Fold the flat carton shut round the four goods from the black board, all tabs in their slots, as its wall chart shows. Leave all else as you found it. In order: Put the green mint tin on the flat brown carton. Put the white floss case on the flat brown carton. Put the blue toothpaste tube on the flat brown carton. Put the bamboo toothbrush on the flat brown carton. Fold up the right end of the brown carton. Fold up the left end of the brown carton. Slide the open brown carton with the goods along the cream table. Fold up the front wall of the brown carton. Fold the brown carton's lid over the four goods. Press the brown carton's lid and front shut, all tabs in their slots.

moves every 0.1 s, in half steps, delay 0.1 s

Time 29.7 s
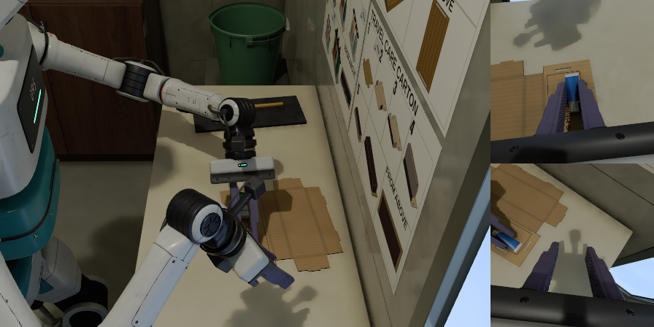C540 R520685397549582530551500414045e445670329 L507708432509577437401499485023e441666519

hold
hold
hold
L500466502
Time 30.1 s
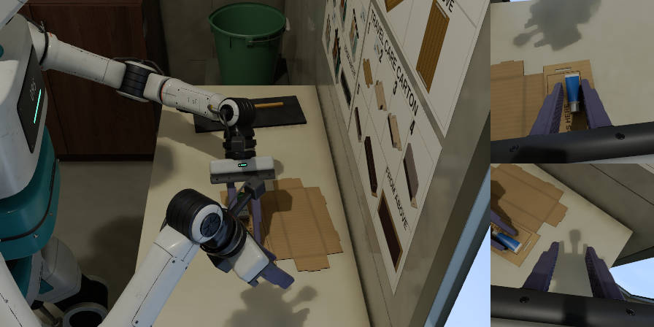C540 R520685397549582530551500414045e445670329 L507707432509577437401500485030e441666519

L501434508
L501424531500494500500
L501432555500484500512e488484545
L501456575500474500500e472498556
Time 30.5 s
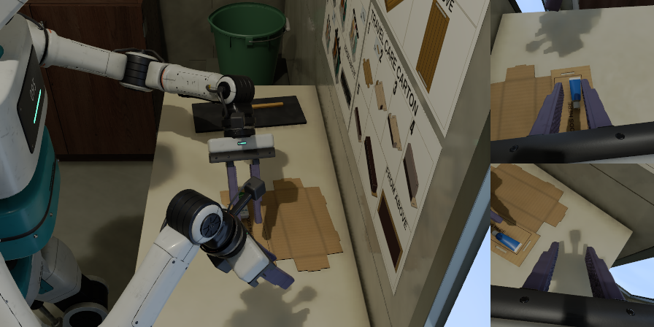C540 R520685397549582530551500414045e445670329 L507694436512577438402500481030e442661523

L501482587500468502500
L502498594500464502500
L504500596500462500500
L504500596502462500500
